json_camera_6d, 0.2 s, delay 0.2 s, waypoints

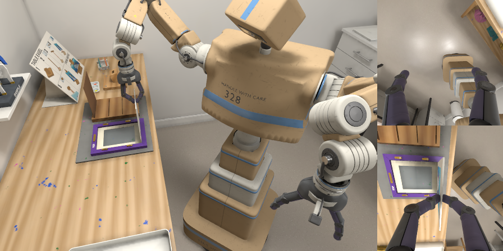R -233 -110 1076, 6 73 68, 98 -18 12, 0, tips 0 -6 145, 0 8 146. L 281 228 602, 0 74 67, -86 -35 38, 126, tips 0 75 146, 0 -74 147. Base. Camera 857, 0 -74 -67
{"right": {"position": [-0.233, -0.110, 1.076], "rotation": [-0.209, -0.660, 0.722, 0.976, -0.184, 0.115], "gripper": 0.000, "thumb": [0.000, -0.006, 0.145], "index": [0.000, 0.008, 0.146]}, "left": {"position": [0.281, 0.228, 0.602], "rotation": [-0.515, 0.579, -0.632, -0.857, -0.345, 0.382], "gripper": 0.126, "thumb": [0.000, 0.075, 0.146], "index": [0.000, -0.074, 0.147]}, "base": [0.000, 0.000, 0.000]}

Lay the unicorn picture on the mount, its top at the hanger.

{"right": {"position": [-0.274, -0.100, 1.073], "rotation": [-0.205, -0.660, 0.723, 0.954, -0.298, -0.002], "gripper": 0.000, "thumb": [0.000, -0.009, 0.145], "index": [0.000, 0.011, 0.146]}, "left": {"position": [0.280, 0.228, 0.602], "rotation": [-0.515, 0.579, -0.633, -0.857, -0.346, 0.381], "gripper": 0.126, "thumb": [0.000, 0.075, 0.146], "index": [0.000, -0.074, 0.147]}, "base": [0.000, 0.000, 0.000]}
